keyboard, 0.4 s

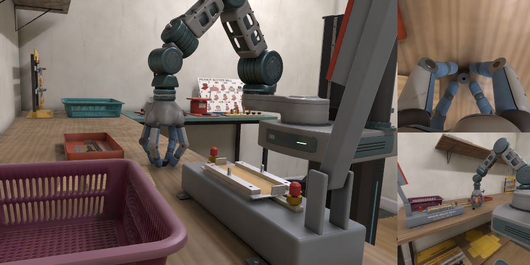R -89 210 879, 0 100 0, 93 0 -36, 38, tips 0 -28 158, 28 0 158, 0 28 158, -28 0 158. Camera 230, 1 15 99, 100 -3 0

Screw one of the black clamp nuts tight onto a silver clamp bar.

> x11 thumb 0 6 0 index -7 0 1 middle 0 -7 1 ring 6 0 0
